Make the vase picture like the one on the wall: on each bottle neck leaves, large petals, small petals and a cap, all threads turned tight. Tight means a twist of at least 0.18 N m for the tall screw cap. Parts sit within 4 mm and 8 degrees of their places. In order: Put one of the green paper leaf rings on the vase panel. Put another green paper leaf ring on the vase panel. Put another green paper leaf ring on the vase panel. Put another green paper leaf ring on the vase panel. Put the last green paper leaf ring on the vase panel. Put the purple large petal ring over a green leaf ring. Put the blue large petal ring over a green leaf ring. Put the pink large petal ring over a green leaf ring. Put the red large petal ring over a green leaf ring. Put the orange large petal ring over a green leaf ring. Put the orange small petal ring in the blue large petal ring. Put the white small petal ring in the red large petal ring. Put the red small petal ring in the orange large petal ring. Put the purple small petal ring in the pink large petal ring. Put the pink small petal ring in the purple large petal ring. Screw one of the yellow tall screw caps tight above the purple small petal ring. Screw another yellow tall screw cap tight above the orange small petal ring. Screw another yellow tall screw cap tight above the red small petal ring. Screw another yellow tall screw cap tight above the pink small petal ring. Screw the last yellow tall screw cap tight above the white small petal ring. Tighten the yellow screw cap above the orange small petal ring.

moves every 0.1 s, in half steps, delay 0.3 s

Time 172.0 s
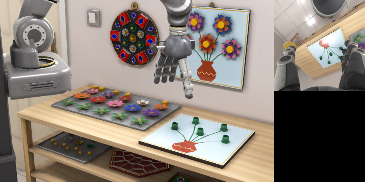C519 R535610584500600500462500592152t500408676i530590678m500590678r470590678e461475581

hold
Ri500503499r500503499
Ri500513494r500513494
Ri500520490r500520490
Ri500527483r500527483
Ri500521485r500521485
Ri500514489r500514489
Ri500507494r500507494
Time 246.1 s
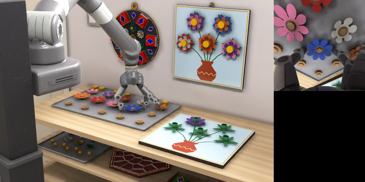C519 R497677704504600494598497518083t500446676i530624657m500552678r470622659e437536672

Rt500505500m500495500r500502498
Rm500495500
Rt500505500m500495500
Rt500505500m500495500r500503497
Rt500505500m500495500
Rt500502500i500499501m500496500r500502498
Rt500501499i500495504r500501499
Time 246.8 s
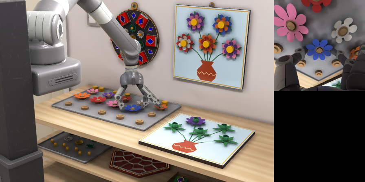C519 R497677704504600494598497518073t500450676i530624657m500547678r470621660e437536672

R502498501i500493506r500499500
R502492501i500493506
R500484500
R501472498i500496503m500498499r500503498
R506460496
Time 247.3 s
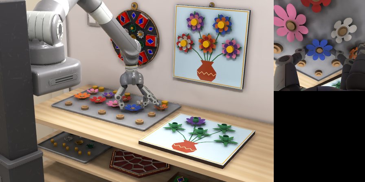C519 R498676704504600494598497518071t500451676i530619661m500545678r470617663e438536672

R519448487499502502500
R537444477497504501500
R563454464498506499500e528478486
R582470451500506500500e545488485
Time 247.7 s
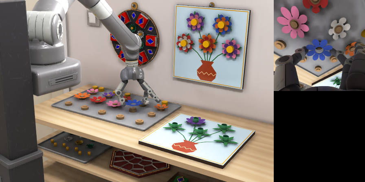C519 R498669703504600494598497518071t500451676i530614665m500545678r470617664e437531671

R590486446499506502500
R592496444500508500500
R590500444500508500500
R590500446500506500500
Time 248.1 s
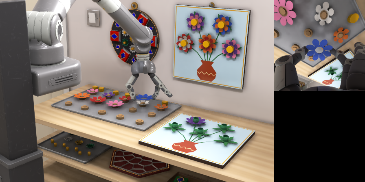C519 R513660695504600493599497514071t500451676i530614665m500545678r470617663e443525667

R592500446500506500500
R592500446501508498500
R592500446501508498500e560524478
R590500444500506500500e561530476
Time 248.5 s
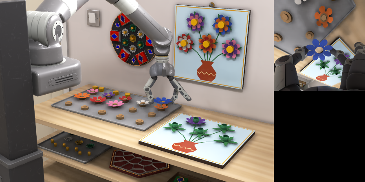C519 R534660682503600493600498509071t500451676i530614665m500545678r470617663e458527663

R590500444500506500500
R592500444501508498500
R592498446501508498500
R590500446501506498500
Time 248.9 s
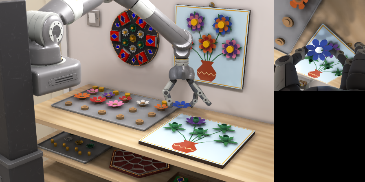C519 R554660670502600492600498503071t500451676i530614665m500545678r470617663e473533658

R592502446501506498500
R590502446500508500500
R580508451500508500500
R566514459501506498500
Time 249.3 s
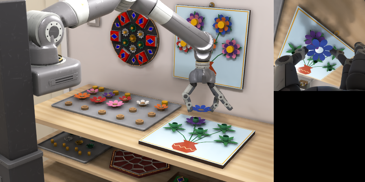C519 R575660658502600492600498498071t500451676i530614665m500545678r470617663e488540649

R549522472501506498500
R534524482501506498500
R518524489501506498500
R508518496
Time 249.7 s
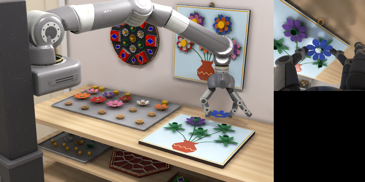C519 R592662647501600492600498492071t500451676i530614665m500546678r470618663e501553637

hold
hold
hold
R500500500
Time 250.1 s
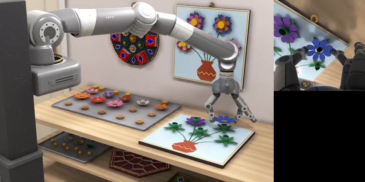C519 R595667645501600492599498489071t500451676i530614665m500546678r470618663e505561632

hold
R499504496
R499508491500502500500
R501510490
R501510490
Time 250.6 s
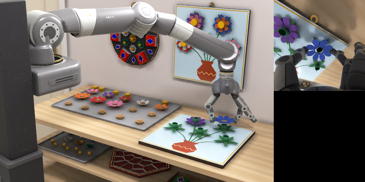C519 R595667645501600492599498489071t500451676i530614665m500546678r470618663e505560632

R500510494
R499510497
R499510497
R501512498
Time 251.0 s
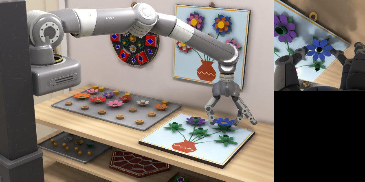C519 R595669644501600492599498488071t500451676i530614665m500546678r470618663e505561631

R500512500
R500510500
hold
hold
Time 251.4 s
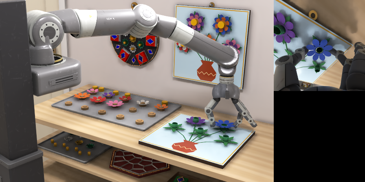C519 R595672643501600492599498488071t500451676i530614665m500546678r470618663e505563631

hold
Rm500498500r500501499
Rt500501500m500499500
Rt500499500m500501500r500501500
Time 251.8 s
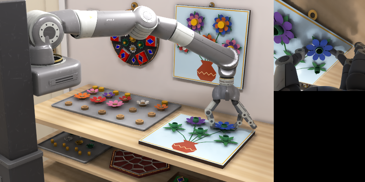C519 R595673643501600492599498488071t500451676i530614665m500546678r470618663e506564631

Rt500497500m500502500r500501499
Rt500496500m500504500
Rt500495500m500505500
Rt500495500i500505496m500506500r500504497
Ri500507494r500506495
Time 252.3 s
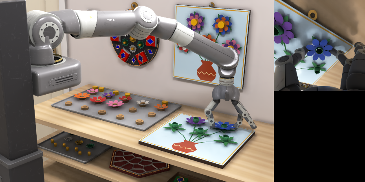C519 R595673643501600492599498488074t500450676i530614665m500547678r470617664e506564631

Ri500508494r500505495
Ri500506495r500503497
Rr500504496
R500494500r500505496
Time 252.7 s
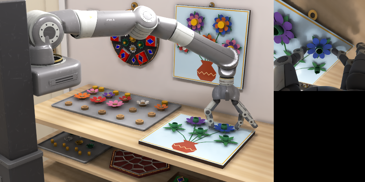C519 R595673643501600492599498488084t500445676i530619661m500553678r470621660e506564631

R500484500i500504496
R497468501i500505496r500504496
R494456504
R476452515500498500500i500503497r500501499e474450533
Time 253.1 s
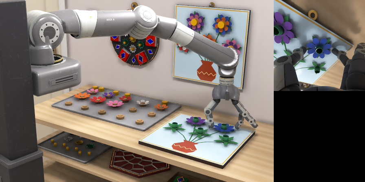C519 R595672643501600492599498488085t500445676i530621661m500553678r470622659e506564631

R453456528500496500500
R433470543500494500500
R420486551500492500500
R415498554499492502500
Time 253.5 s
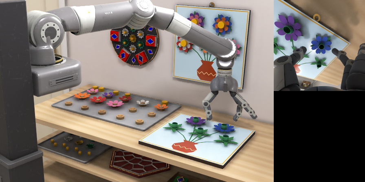C519 R591663645502600493599497489085t500445676i530625657m500553678r470625657e502555635

R415500554499492502500
R415500554499492502500
R417498552499492502500e440472541
R417500552499492502500
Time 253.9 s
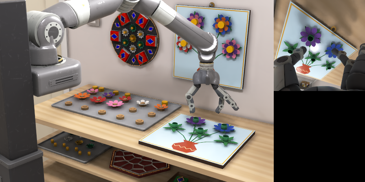C519 R574660657502600493600497495085t500445676i530625657m500553678r470625657e490541646

R415500552500494500500
R415500552500494500500
R417500552499492502500
R416500554499492502500
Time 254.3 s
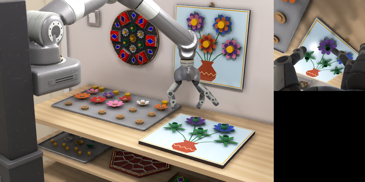C519 R555660669503600494600497501085t500445676i530625657m500553678r470625657e477533655

R416500554500492500500
R415500552500492500500
R415500552497490501500e436492521
R417500552497492501500e436496521
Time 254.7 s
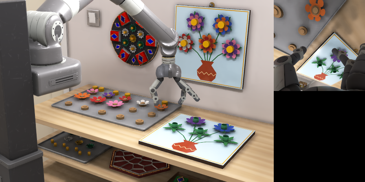C519 R536660681503600494600497506085t500445676i530625657m500553678r470625657e463528661

R417500552500492500500e440494516
R415500552502492501500e441494512
R415500552499492502500
R416500554499492502500
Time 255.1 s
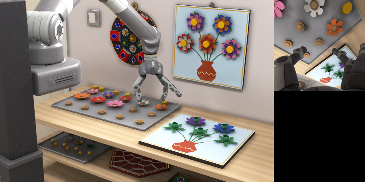C519 R517660692504600493599497513085t500445676i530625657m500553678r470625657e449525666

R416500554500492500500
R417502552500492500500
R418504551500492500500
R428514545500492500500
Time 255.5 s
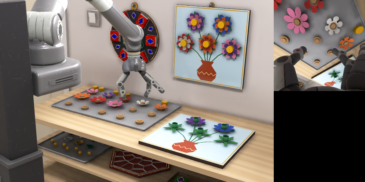C519 R498660704504600494598498519085t500445676i530625657m500553678r470625657e436524668

R439522539500492500500
R455528527502492501500
R472532516502492501500
R489526509500494500500
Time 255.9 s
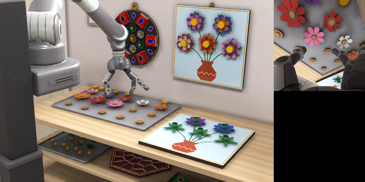C519 R481662715505600494597497525085t500445676i530625657m500553678r470625657e424526670

R497518503499496502500
R498510499
R500502500
hold
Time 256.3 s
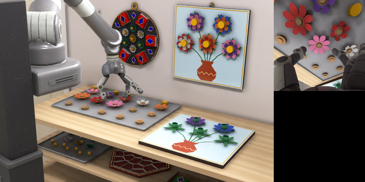C519 R475668719505600494595497530085t500445676i530625657m500553678r470625657e421531672

hold
R503510499t500501500m500499500e492512504
R503520499e496518505
R500526500501498498500
R500526500
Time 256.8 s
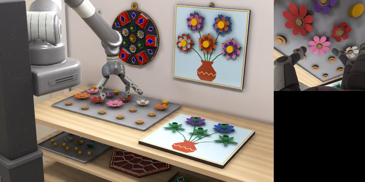C519 R475669719504600494595498531085t500445676i530625657m500553678r470625657e422532672

R500522500500500500500
R501516498
R500508500
R500502500
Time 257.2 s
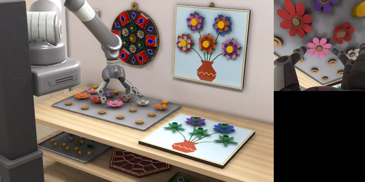C519 R475674719505600494595497532084t500445676i530625657m500553678r470625657e422536673

hold
hold
Rt500505500m500495500
hold
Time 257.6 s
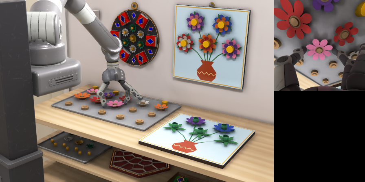C519 R475677719505600494595497531084t500445676i530625657m500553678r470625657e422538674

Rt500505500m500495500
Rt500505500m500495500
Rt500505500m500495500
Rt500505500m500495500
Rt500502500i500498502m500497500r500498502
